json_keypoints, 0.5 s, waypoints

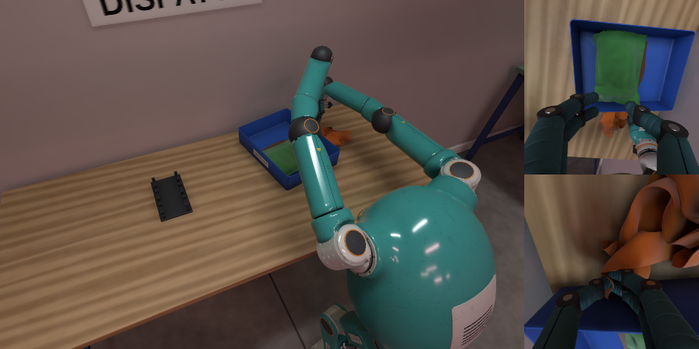R 734 -186 44, 16 10 -98, -99 8 -15, 0, tips 0 -7 146, 12 3 147, -12 4 148. L 585 -42 260, 11 0 -99, 99 6 11, 36, tips 0 27 146, 12 -26 147, -12 -26 147. Base. Camera -184 634 977, 59 -36 -72, -52 -86 1
{"right": {"points": [715.0, -197.7, 161.8, 743.9, -186.5, 45.5, 724.2, -184.8, 42.4], "thumb": [0.0, -6.9, 146.1], "index": [11.5, 3.0, 146.8], "middle": [-11.5, 4.3, 147.9]}, "left": {"points": [572.3, -42.2, 379.5, 613.0, -40.6, 263.2, 557.4, -43.8, 257.2], "thumb": [0.0, 27.1, 145.5], "index": [11.5, -26.1, 146.7], "middle": [-11.5, -25.8, 146.8]}, "base": [0.0, 0.0, 0.000]}

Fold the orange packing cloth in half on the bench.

{"right": {"points": [714.1, -197.7, 173.2, 744.4, -187.1, 57.2, 724.8, -185.4, 53.9], "thumb": [0.0, 8.0, 138.8], "index": [11.5, -8.2, 141.6], "middle": [-11.5, -8.6, 141.9]}, "left": {"points": [572.2, -42.6, 379.4, 613.0, -40.9, 263.2, 557.3, -44.1, 257.1], "thumb": [0.0, 27.2, 145.5], "index": [11.5, -25.8, 146.8], "middle": [-11.5, -26.0, 146.6]}, "base": [-0.2, -0.2, 0.000]}
